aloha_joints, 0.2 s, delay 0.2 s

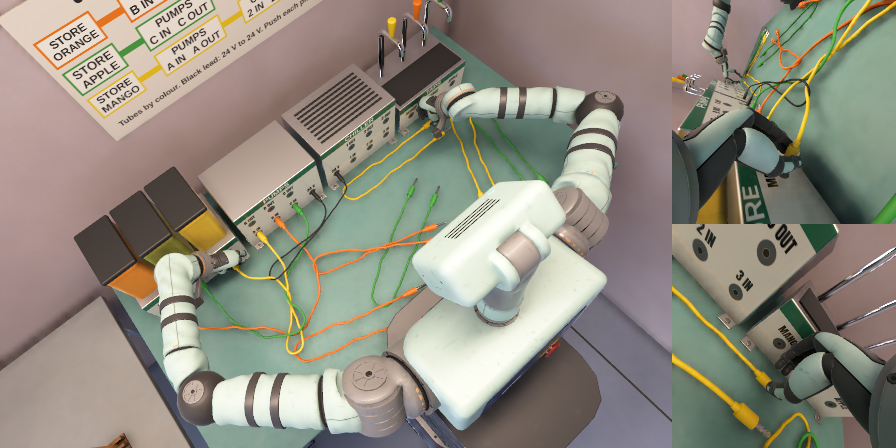R joints 43 77 -41 110 66 -72 71, 529 -357 48, 2 -10 -99, 100 -3 2, 20, tips 13 23 104, 18 55 105, 3 55 105. L joints 68 70 -66 76 149 -77 -76, 547 302 50, 21 -4 -98, 19 98 0, 16, tips 14 -24 105, 16 -53 106, 4 -51 106. Torso joints 212. Base. Camera 46 238 1104, 36 -17 -92, -64 -76 -10
[1.187, 1.221, -1.154, 1.320, 2.600, -1.337, -1.328, 0.19, 0.014, -0.024, 0.105, 0.016, -0.053, 0.106, 0.004, -0.051, 0.106, 0.742, 1.352, -0.721, 1.926, 1.145, -1.248, 1.231, 0.24, 0.013, 0.023, 0.104, 0.018, 0.055, 0.105, 0.003, 0.055, 0.105, 0.212, 0.000, 0.000, 0.000]

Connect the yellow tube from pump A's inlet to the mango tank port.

[1.167, 1.278, -1.167, 1.424, 2.546, -1.213, -1.203, 0.27, 0.013, -0.022, 0.105, 0.017, -0.057, 0.106, 0.004, -0.057, 0.106, 0.763, 1.340, -0.727, 1.894, 1.175, -1.254, 1.200, 0.32, 0.013, 0.023, 0.104, 0.018, 0.055, 0.105, 0.003, 0.068, 0.106, 0.212, 0.000, 0.000, 0.000]
